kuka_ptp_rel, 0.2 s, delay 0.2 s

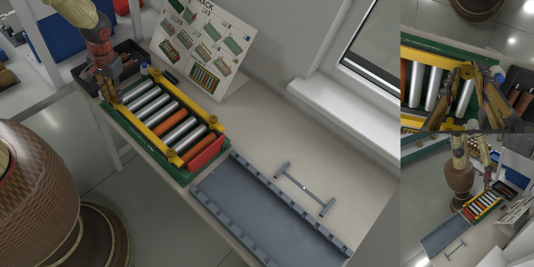R joints 6 3 41 110 1 26 -15, 449 -44 914, -1 0 -100, -15 99 1, 27. Torso joints 259. Camera 59 -618 1694, 48 27 -84, 57 -82 6

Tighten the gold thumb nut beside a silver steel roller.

PTP_REL {A1 0.00, A2 0.09, A3 0.01, A4 -0.01, A5 0.08, A6 -0.12, A7 16.33}
GRIP(10.5)
